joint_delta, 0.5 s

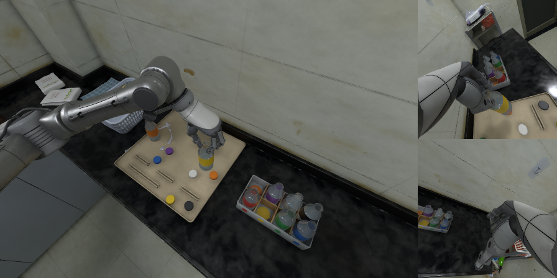R joints 81 56 -44 100 -113 96 -126, 631 -150 1206, 0 0 -100, 100 0 0, 104, tips 9 -10 133, 25 112 135, 7 113 135, -11 113 131. L joints 34 64 -19 108 88 -76 -18, 618 344 1012, -1 0 -100, -56 83 1, 17, tips 16 -33 134, 26 -64 135, 6 -68 135, -12 -46 60. Torso joints 746. Base. Camera 451 71 1470, 33 50 -80, 81 -58 -3

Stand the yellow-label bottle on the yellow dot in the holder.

R500500500501500500500500 L606393393540284487816486t501476492i498512496m500511495r500500500 B500500500
